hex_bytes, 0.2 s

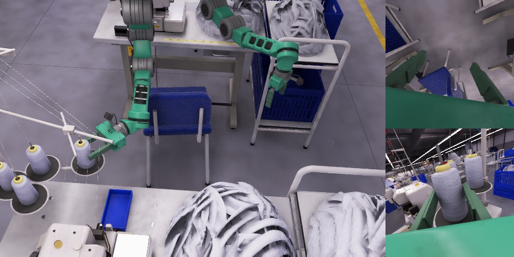R -347 948 732, -69 -6 -72, -72 -1 69, 56. L 401 1047 1136, 0 100 0, -65 0 -76, 104. Camera 1197, 2 74 67, 100 -3 0

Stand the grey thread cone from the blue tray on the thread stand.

8008008008008008005818007FF800800800800000
